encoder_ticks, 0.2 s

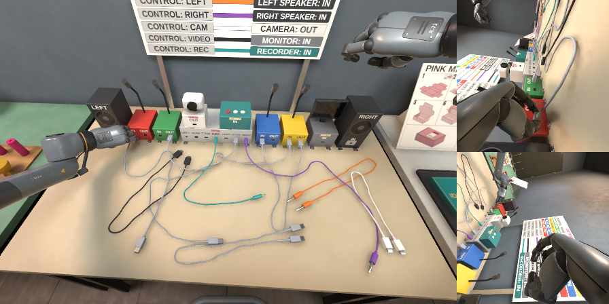R joints 17 60 20 110 -93 68 119, 551 -278 395, 73 -4 -68, 30 92 26, 8, tips 17 29 107, 25 64 108, 6 44 75, -13 41 66. L joints 36 68 -69 66 9 39 11, 666 365 39, 74 -10 -67, -12 96 -27, 0, tips 14 -34 122, 24 -57 124, 6 -45 63, -14 -43 56. Torso joints 630. Base. Head 0 50. Camera 126 1 601, 64 0 -77, 0 -100 0
2245,2728,2272,3302,993,2817,3397,8,17,29,107,25,64,108,6,44,75,-13,41,66,2456,2819,1266,2794,2148,2489,2168,0,14,-34,122,24,-57,124,6,-45,63,-14,-43,56,630,0,0,2048,2048,2618

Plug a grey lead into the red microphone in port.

2248,2727,2267,3296,992,2816,3394,9,17,29,107,25,64,109,6,44,74,-13,41,66,2475,2796,1254,2758,2145,2499,2173,0,20,-63,110,22,-31,110,6,-45,63,-13,-42,56,630,0,0,2048,2048,2618
